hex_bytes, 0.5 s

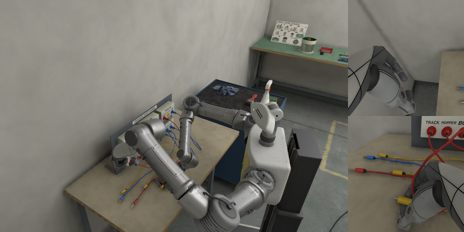R -62 1167 1041, -30 81 -51, -86 0 50, 9, tips 17 33 122, 18 69 123, 7 47 80, -11 44 71. L -182 709 743, -1 98 18, 100 0 5, 10, tips 17 -32 122, 18 -70 124, 7 -47 80, -11 -43 71. Base. Camera 1171, 0 54 84, 100 -1 0

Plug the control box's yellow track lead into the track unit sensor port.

7FF8028057F47F6807F6D8098398048017D180E800800800800800800800800800800800800E72800800800800800800800800800800800800800800800
